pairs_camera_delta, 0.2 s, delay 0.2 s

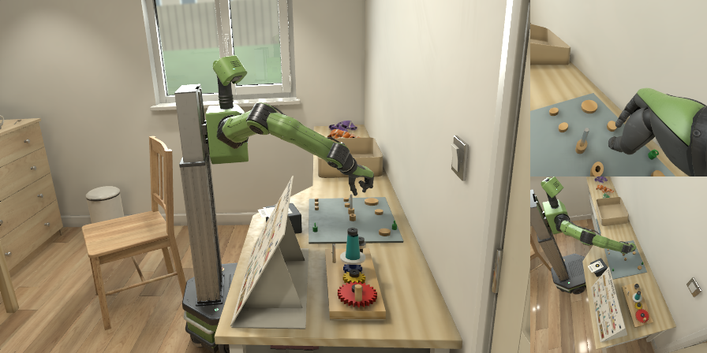R 353 53 1676, 9 83 55, 92 -28 28, 12, tips 15 28 125, 15 65 126, 6 44 74, -10 40 66. Base. Camera 737, -6 -94 -32

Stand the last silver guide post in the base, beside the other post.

position x=-19 y=-2 z=+41 rotation rx=-0.4 ry=-9.1 rz=+2.6 grip=-1 thumb thumb_x=+0 thumb_y=+0 thumb_z=+0 index index_x=+0 index_y=+0 index_z=+0 middle middle_x=+0 middle_y=+0 middle_z=+0 ring ring_x=+0 ring_y=+0 ring_z=+0 | base forward=+0 left=+0 turn_left=+0.0
